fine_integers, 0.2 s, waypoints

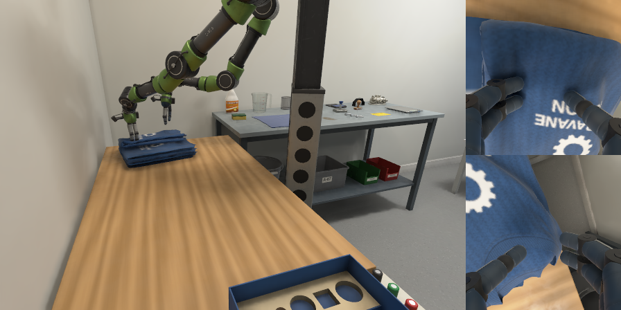R 623 -227 936, 14 -11 -98, 23 -96 14, 37, tips 0 -28 145, 12 26 147, -12 26 146. L 717 -18 887, 4 -7 -100, 65 -75 8, 44, tips 0 31 145, 12 -30 147, -12 -30 147. Base. Camera -36 1163 1284, 18 -92 -35, -98 -19 0
62346,-22710,93584,29824,3675,1951,3679,0,-2767,14518,1151,2635,14650,-1151,2609,14641,71702,-1836,88688,28645,10681,202,4437,0,3145,14535,1151,-2990,14658,-1152,-3014,14654,0,0,0

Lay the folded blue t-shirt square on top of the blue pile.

62470,-22562,94368,31074,771,1125,3658,0,-2751,14517,1151,2674,14621,-1151,2598,14647,71686,-1845,88626,28624,10680,203,4422,0,3119,14531,1152,-2948,14662,-1151,-3088,14660,-1,-1,-1
